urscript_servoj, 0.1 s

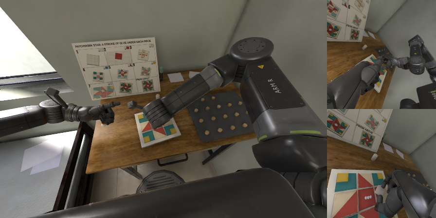R joints 98 18 -110 127 60 -99 142, 356 -59 1017, 2 3 -100, 87 -50 0, 12, tips 18 28 107, 18 64 108, 6 44 65, -10 42 58, -22 41 53. L joints 103 64 -129 109 -2 52 160, 311 134 1110, -71 -69 -17, -71 68 21, 0, tips 54 -100 78, 23 -47 56, 6 -37 54, -12 -35 50, -28 -37 61. Torso joints 390. Base. Head -10 52. Camera 66 -11 1475, 60 -11 -79, -17 -98 0
servoj([1.7122, 0.3139, -1.9187, 2.2230, 1.0456, -1.7278, 2.4703]) # right
rq_move(224) # right
set_thumb([0.018, 0.028, 0.107]) # right
set_index([0.018, 0.064, 0.108]) # right
set_middle([0.006, 0.044, 0.065]) # right
set_ring([-0.010, 0.042, 0.058]) # right
set_little([-0.022, 0.041, 0.053]) # right
servoj([1.7902, 1.1180, -2.2462, 1.8981, -0.0289, 0.9066, 2.7985]) # left
rq_move(255) # left
set_thumb([0.054, -0.100, 0.078]) # left
set_index([0.023, -0.047, 0.056]) # left
set_middle([0.006, -0.037, 0.054]) # left
set_ring([-0.012, -0.035, 0.050]) # left
set_little([-0.028, -0.037, 0.061]) # left
set_torso([0.390])
set_base([0.000, 0.000, 0.0000])
set_head([-0.1758, 0.9077])

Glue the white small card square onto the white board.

servoj([1.6989, 0.2746, -1.9270, 2.2215, 1.0151, -1.7082, 2.4621]) # right
rq_move(255) # right
set_thumb([0.018, 0.031, 0.105]) # right
set_index([0.019, 0.059, 0.106]) # right
set_little([-0.021, 0.041, 0.053]) # right
servoj([1.7929, 1.1183, -2.2466, 1.9010, -0.0300, 0.9041, 2.8019]) # left
set_index([0.023, -0.049, 0.055]) # left
set_middle([0.005, -0.041, 0.054]) # left
set_ring([-0.013, -0.037, 0.047]) # left
set_little([-0.028, -0.039, 0.058]) # left
set_torso([0.389])
set_head([-0.1742, 0.9053])
